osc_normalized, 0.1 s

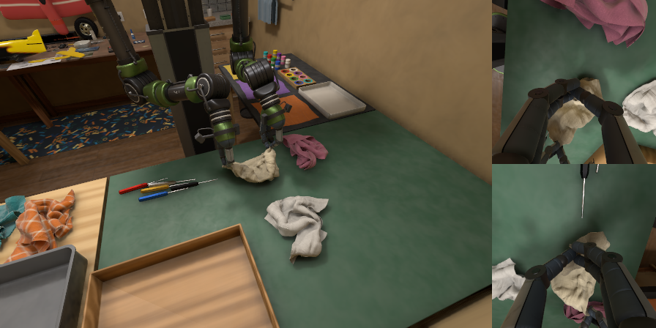R 460 33 99, 1 0 -100, -100 -3 -1, 0, tips 0 -5 146, 12 5 147, -12 6 147. L 432 199 100, 1 0 -100, 95 31 1, 0, tips 0 3 144, 12 0 145, -12 -6 148. Base. Camera 985 -63 600, -69 21 -70, 32 95 -4

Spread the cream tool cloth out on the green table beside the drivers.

[0.016, -0.006, 0.072, 0.001, -0.024, -0.004, 0.99, 0.000, 0.000, 0.000, 0.000, 0.000, 0.000, 0.000, 0.000, 0.000, 0.038, 0.011, 0.076, 0.000, -0.024, 0.000, 0.99, 0.000, 0.000, 0.000, 0.000, 0.000, 0.000, 0.000, 0.000, 0.000, 0.000, 0.000, 0.000]
